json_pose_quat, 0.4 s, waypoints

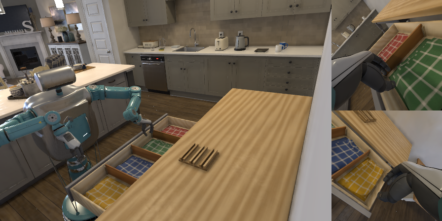R 487 -199 1003, -15 -1 -99, 99 1 -15, 35, tips 15 22 124, 21 72 125, 4 72 125. L 491 331 842, 4 1 -100, -14 -99 -2, 31, tips 15 -24 124, 21 -70 125, 4 -70 125. Base. Camera 1412 -599 1616, -56 71 -43, 81 58 -11
{"right": {"position": [0.487, -0.199, 1.003], "rotation": [0.052, -0.703, -0.707, 0.055], "gripper": 0.035, "thumb": [0.015, 0.022, 0.124], "index": [0.021, 0.072, 0.125], "middle": [0.004, 0.072, 0.125]}, "left": {"position": [0.491, 0.331, 0.842], "rotation": [0.007, -0.997, 0.072, -0.017], "gripper": 0.031, "thumb": [0.015, -0.024, 0.124], "index": [0.021, -0.070, 0.125], "middle": [0.004, -0.070, 0.125]}, "base": [0.000, 0.000, 0.000]}

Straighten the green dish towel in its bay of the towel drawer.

{"right": {"thumb": [0.015, 0.021, 0.124]}, "left": {"position": [0.486, 0.332, 0.814], "rotation": [-0.001, -1.000, 0.003, 0.002], "gripper": 0.032}}
